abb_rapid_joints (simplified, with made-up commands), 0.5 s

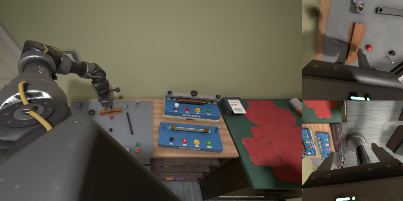R joints 152 42 -119 130 -74 44 -150, 371 -290 1365, 0 0 -100, -61 -79 0, 110. L joints 73 75 -116 84 -47 0 -121, 358 619 904, 1 0 -100, -65 -76 0, 31. Torso joints 911. Head 40 49. Camera 111 50 1604, 51 42 -75, 64 -77 0
T_ROB_R: MoveAbsJ [152.4,42.4,-119.0,130.2,-74.4,43.8,-150.4], v10, fine, tool0;
T_ROB_R: g_MoveTo 110.0;
T_ROB_L: MoveAbsJ [73.2,75.4,-116.4,84.3,-46.7,-0.3,-120.8], v10, fine, tool0;
T_ROB_L: g_MoveTo 31.4;
Set_torso [910.8];
Set_head [39.6,48.8];

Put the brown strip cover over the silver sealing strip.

T_ROB_R: MoveAbsJ [152.4,42.3,-118.9,130.2,-74.4,43.9,-150.4], v10, fine, tool0;
T_ROB_L: MoveAbsJ [70.4,73.9,-116.7,82.7,-43.7,0.0,-120.6], v40, fine, tool0;
